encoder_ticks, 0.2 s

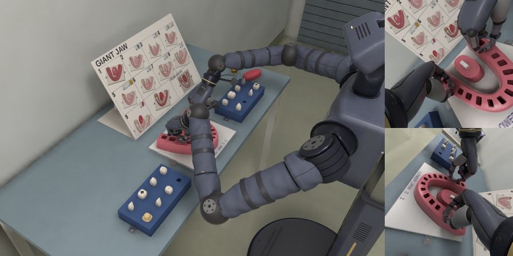R joints 76 23 -79 76 95 -60 -34, 582 -1 72, 0 -1 -100, 16 99 -1, 4, tips 16 34 124, 15 61 125, 6 44 66, -9 40 58, -21 40 53. L joints 46 33 -43 106 37 -84 32, 579 148 72, 0 0 -100, -97 24 0, 5, tips 15 -33 123, 16 -60 125, 7 -44 67, -10 -40 59, -21 -39 53. Torso joints 655. Base. Camera 15 943 1020, 40 -62 -68, -84 -55 1
2911,2312,1146,2918,3133,1362,1666,4,16,34,124,15,61,125,6,44,66,-9,40,58,-21,40,53,2572,2429,1558,3252,2467,1097,2417,5,15,-33,123,16,-60,125,7,-44,67,-10,-40,59,-21,-39,53,655,0,0,2048

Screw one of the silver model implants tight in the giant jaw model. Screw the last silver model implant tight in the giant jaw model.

2928,2350,1100,3031,2951,1441,2028,0,16,47,119,18,50,121,6,44,63,-10,41,57,-21,41,51,2588,2462,1566,3200,2647,1186,2160,0,16,-43,120,18,-48,121,7,-44,64,-9,-41,57,-21,-40,51,655,0,0,2048
